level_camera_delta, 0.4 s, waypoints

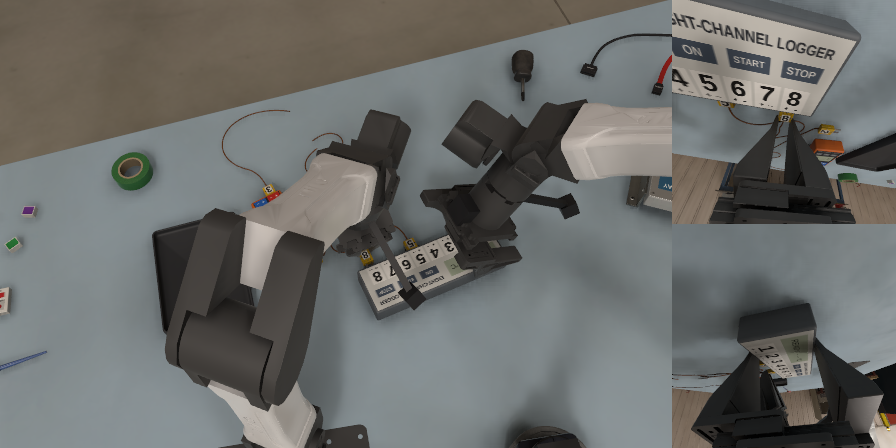R 122 794 401, -46 87 -19, 37 0 -93, 70. L -26 794 409, -13 93 33, -93 0 -37, 15. Camera 1670, -7 87 49, 100 8 0

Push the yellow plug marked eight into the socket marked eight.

R500500500500499500493 L500499498504499500490
